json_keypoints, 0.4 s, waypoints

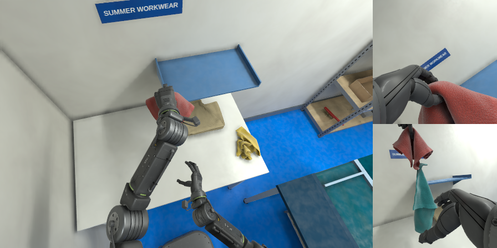R 500 -95 352, 73 39 -56, 63 -71 33, 74, tips 13 -4 104, 18 83 105, 4 83 105, -10 83 102, -23 83 88. L 713 -113 641, 57 -19 -80, -81 7 -59, 17, tips 13 -24 105, 20 -53 106, 6 -54 105, -8 -34 54, -18 -33 49. Base. Camera 316 15 1214, 41 -22 -88, -37 -93 6
{"right": {"points": [412.4, -141.8, 419.6, 470.8, -62.0, 336.9, 529.8, -128.3, 368.0], "thumb": [12.9, -3.8, 104.2], "index": [17.5, 83.2, 105.4], "middle": [3.6, 82.5, 105.4], "ring": [-10.3, 82.8, 102.4], "little": [-23.2, 83.2, 88.3]}, "left": {"points": [644.7, -89.3, 737.2, 698.1, -111.3, 630.4, 727.5, -113.8, 651.9], "thumb": [13.0, -24.3, 105.2], "index": [20.3, -53.2, 105.7], "middle": [5.6, -53.7, 105.4], "ring": [-8.1, -33.6, 54.0], "little": [-18.3, -33.1, 48.7]}, "base": [0.0, 0.0, 0.000]}

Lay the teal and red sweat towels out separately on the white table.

{"right": {"points": [481.5, -113.9, 409.7, 576.6, -50.1, 350.5, 599.7, -140.4, 365.3], "thumb": [13.0, -4.0, 104.2], "index": [17.4, 83.3, 105.4], "middle": [3.7, 82.9, 105.4], "ring": [-10.2, 83.1, 102.4], "little": [-23.2, 83.6, 88.2]}, "left": {"points": [644.7, -88.1, 737.4, 704.1, -110.7, 635.1, 721.5, -112.2, 647.8], "thumb": [13.1, -28.0, 104.5], "index": [20.1, -51.8, 104.9], "middle": [5.5, -52.9, 105.4], "ring": [-8.1, -33.5, 54.0], "little": [-18.1, -33.0, 48.2]}}
